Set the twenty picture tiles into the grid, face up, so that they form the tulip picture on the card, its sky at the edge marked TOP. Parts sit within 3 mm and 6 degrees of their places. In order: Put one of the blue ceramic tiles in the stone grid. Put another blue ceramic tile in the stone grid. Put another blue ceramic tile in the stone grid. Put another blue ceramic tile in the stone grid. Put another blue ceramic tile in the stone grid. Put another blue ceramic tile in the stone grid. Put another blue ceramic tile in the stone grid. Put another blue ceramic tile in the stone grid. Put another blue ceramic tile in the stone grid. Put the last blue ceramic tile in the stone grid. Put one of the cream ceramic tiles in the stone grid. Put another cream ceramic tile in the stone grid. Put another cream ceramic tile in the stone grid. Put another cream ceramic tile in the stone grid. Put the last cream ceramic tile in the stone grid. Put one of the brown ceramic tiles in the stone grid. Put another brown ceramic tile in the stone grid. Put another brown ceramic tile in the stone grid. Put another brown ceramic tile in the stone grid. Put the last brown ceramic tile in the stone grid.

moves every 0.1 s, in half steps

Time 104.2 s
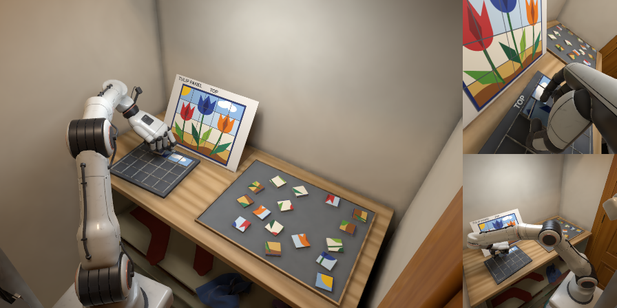C539 R434704508506599512591499459025t524534656i524596657m509564589r486560580l469560573e417622410

R467516537499512504500
R481518523502508504500
R493514512
R499506504500500503500
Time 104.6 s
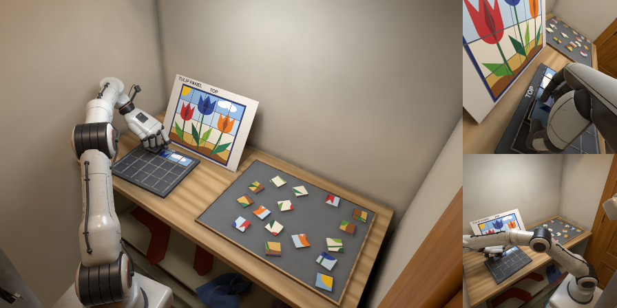C539 R428707514507599511588499452025t524534656i524596657m509564589r486560580l469560573e414630418

hold
hold
hold
hold
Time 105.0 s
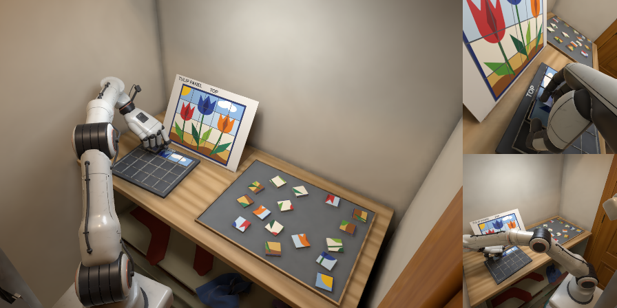C539 R428707514506599511588500453025t524534656i524596657m509564589r486560580l469560573e414630418

hold
R503500497500502500500t499507498r500501499
R504500495
hold
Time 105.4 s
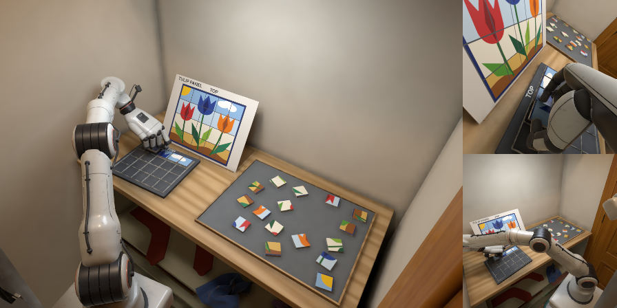C539 R428707514506599511588500452025t523534656i524596657m509564589r486561579l469560572e414630418

hold
R500502500
R502506501500502500500
R503512503
R503514500500502500500
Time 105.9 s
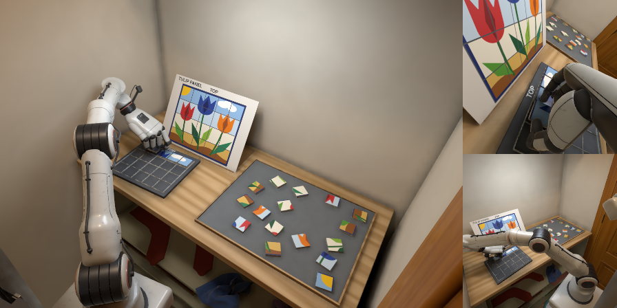C539 R429709514506599511587500451025t523534656i524596657m509564589r486561579l469560572e415631419

R501512498
R501510498
R501508498
hold
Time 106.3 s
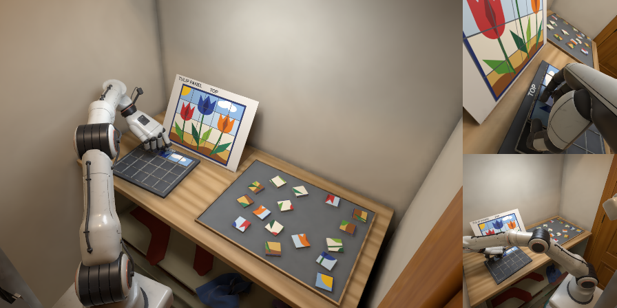C539 R429711514506599510587500450025t523534656i524596657m509564589r486561579l469560572e414632420

hold
hold
Rt500503499i501496498
Rt501500500i500499500
Rt500499500i500501500
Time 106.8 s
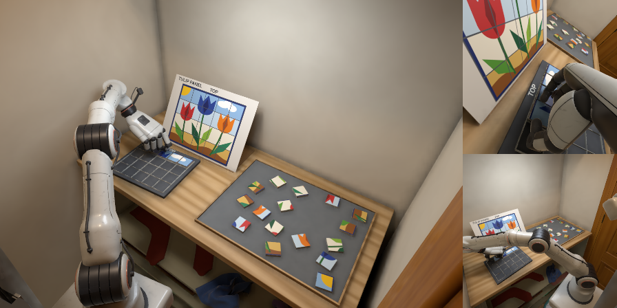C539 R429711514506599510587500450026t523533656i524595657m509564589r486561579l469560572e415631420

Rt500498500i500502500
Rt499497500i499503500
Rt500499500i500504500m500498507r500497504l500500503
Rt500501499m500499508r500497509l501497507
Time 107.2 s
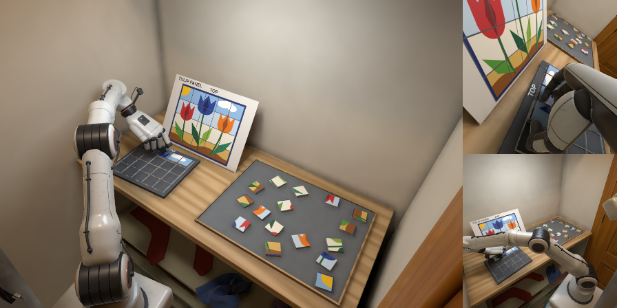C539 R429711514506599510587500451029t523531656i524599657m509563593r486559582l468559574e415631420

Ri500501500m500499508r500498506l502495506
Rm500500509r500499504l501498506
Rt500501500m500499508r500500503l500500504
Rr500500503l500501504
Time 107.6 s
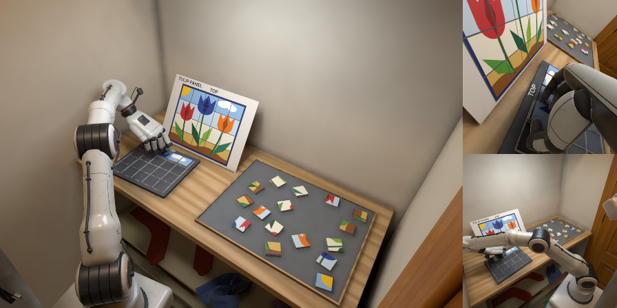C539 R429711514506599510587500451027t523533655i524600657m509562604r486557589l469556582e415631420

Rr500500503
Rm500500501r500500503l501500502
R501498498r500500503l501499501
R501492498r500500503
R498490499
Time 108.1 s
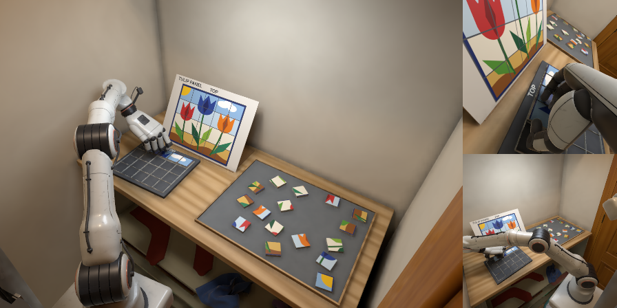C539 R429710514506599510587500451027t523533655i524600657m509562605r486557593l470556584e415631419

R498494499
hold
hold
R501494498
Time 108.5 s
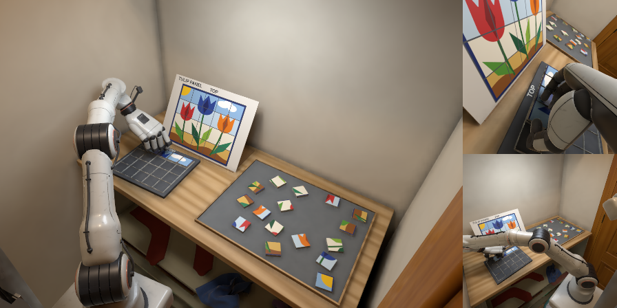C539 R429709514506599510587500451027t523533655i524600657m509562605r486557594l470555584e414631419

R503486500
R510486510
R516492521
R518500525
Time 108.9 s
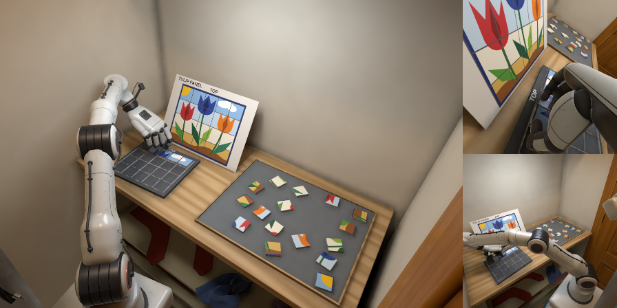C539 R431706518506599510587500450027t523533655i524600657m509562605r486557594l470555584e415633421

R518502525
R511504515
hold
hold
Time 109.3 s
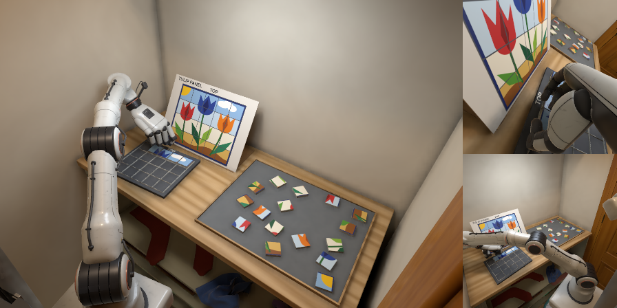C539 R433707521506599510587500450027t523533655i524600657m509562605r486557594l470555584e416637424

R500500500500500500500
hold
hold
Rt501505500i500497500
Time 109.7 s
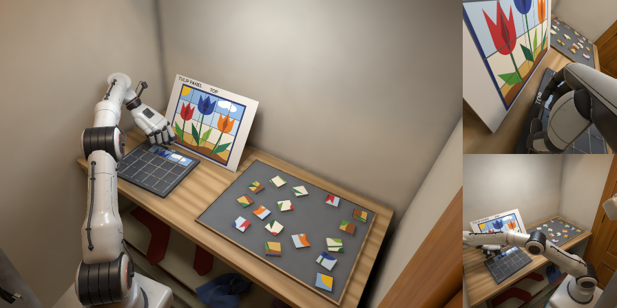C539 R433707521506599510587500450026t523533655i524600657m509562605r486557594l470555584e416637425

Rt501510500i501491500
Rt501513500i501488500
Ri502489500
Rt501506500i501494500
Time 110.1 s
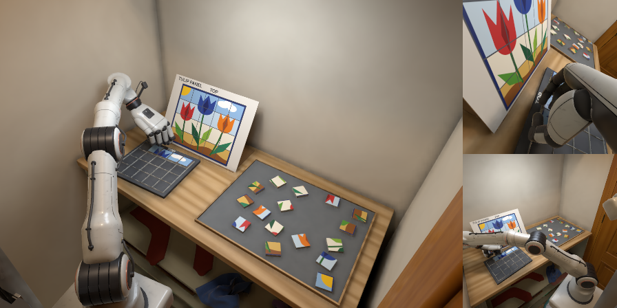C539 R433707521506599510587500450007t524546655i525587657m509562605r486557594l470555584e416637425

Rt500493499i500499499
Rt500496498i500496498m500500498r500500498l500500499
Rt500500499i500499500m499500500r499500500l500500501
Rt500506501l500500501
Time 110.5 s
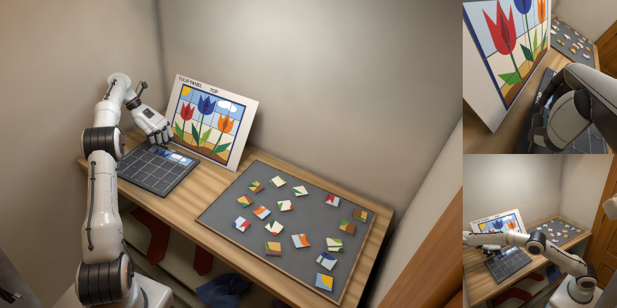C539 R433707521506599510587500450009t524543654i525584656m509562604r486557593l470555584e416637425

Rt500503500i500499500m500500501r500500501l501500500
R501502498t500504499i500496498m500500498r500500497l501500497
R501510498t500499500i500499500m500500501r501500500l501500500
R500518497t500502500i500499500m500501500r500500499l500500499
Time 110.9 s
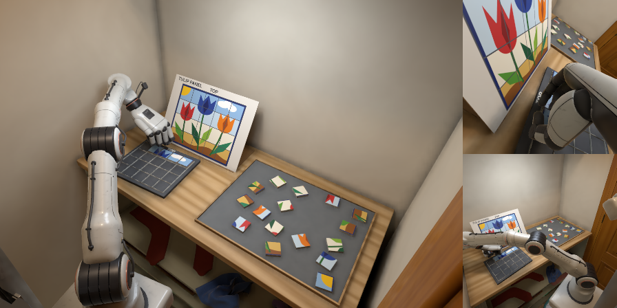C539 R433708521506599510587500450004t524547654i526583656m509561604r486557593l470555584e416637425

R500518497t500501501i500502501m500501502r500500502l500500502
R500514497l500500501
R498508493
R495504491
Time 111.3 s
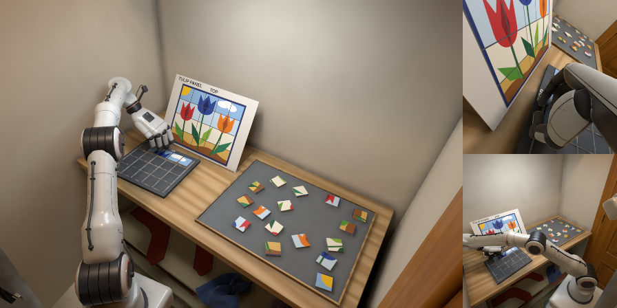C539 R432711520506599510587500450004t525549655i526585657m509562605r486557594l470555585e415637424

R495500491
R496500489
R495500488
R495500488
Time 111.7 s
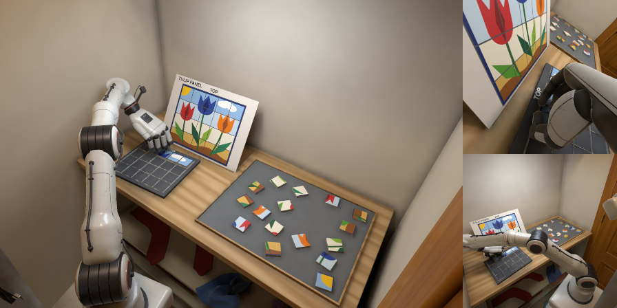C539 R431711518506599510587500450004t525549655i526585657m509562605r486557594l470555585e415635423

R495500488
R493498486
R493494484
R493488484
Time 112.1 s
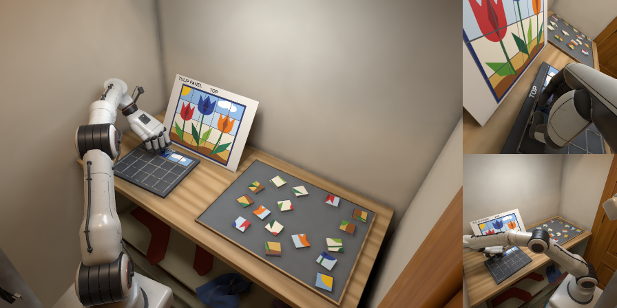C539 R429710515506599510587500450004t525549655i526585657m509562605r486557594l470555585e415632420

R495488488
hold
hold
hold
Rt500497500i499503500
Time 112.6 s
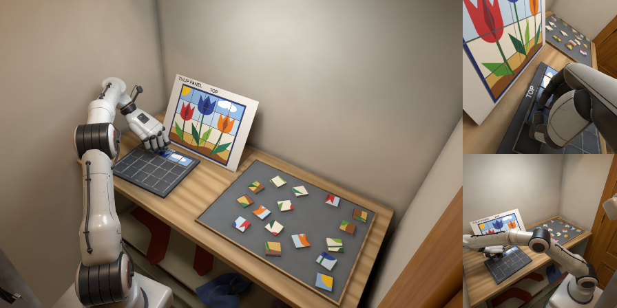C539 R429708514506599510587500450004t525549655i526585657m509562605r486557594l470555585e415631419

Rt500491500i499508500
Rt499486500i498513500
Ri498511500
Rt499493500
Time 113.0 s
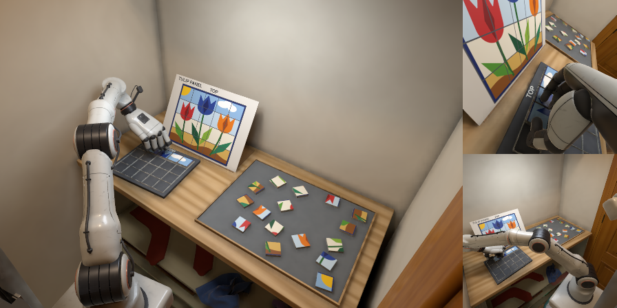C539 R429708514506599510587500450024t524535655i524598657m509562605r486557594l470555585e415631419

hold
Rt500499500
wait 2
R501504498
hold
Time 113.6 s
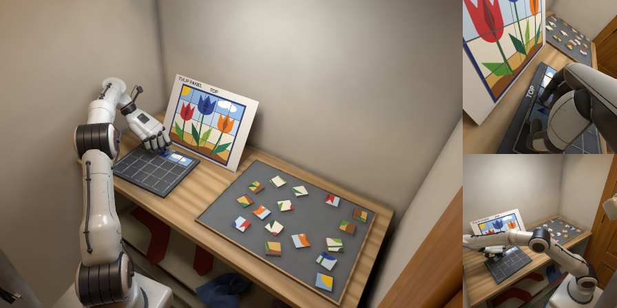C539 R429709514506599510587500450026t523533655i523599657m509562605r486557594l470555585e415631419

hold
hold
R500494497t499497502i499503502
R501484496
R510478490
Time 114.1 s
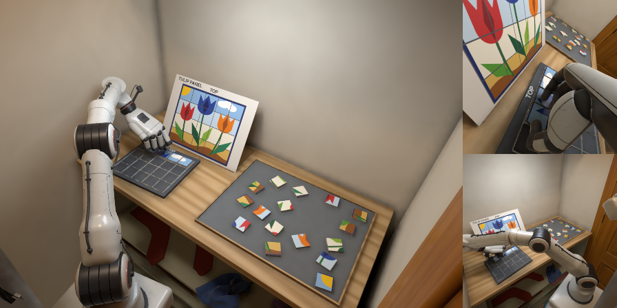C539 R429707514506599510587500451030t523531656i523602658m509562605r486557594l470555585e415631419

R522480479
R536488462
R551496448500498500500
R564500436
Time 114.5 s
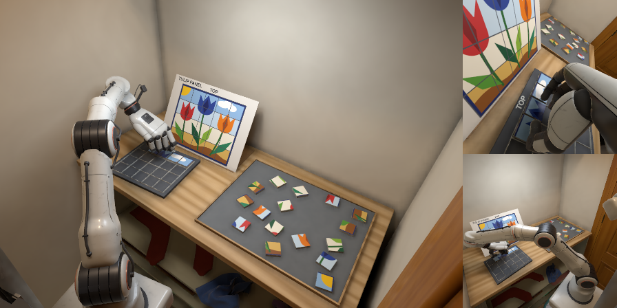C539 R437704507506599510587500451031t523531657i523602659m509562605r486557594l470555585e418623411

R572500425500498500500
R577500423
R578500422498498499500
R578500422
